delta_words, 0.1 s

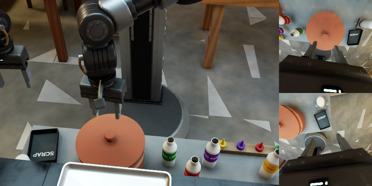R -359 651 641, 0 100 0, -100 0 2, 70. L -95 689 562, 0 100 0, -98 0 22, 55. Base. Camera 963, 0 74 68, 100 0 0

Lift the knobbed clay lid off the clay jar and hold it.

R down 23 away 1 tipaway 0 L down 22 away 1 B500500500
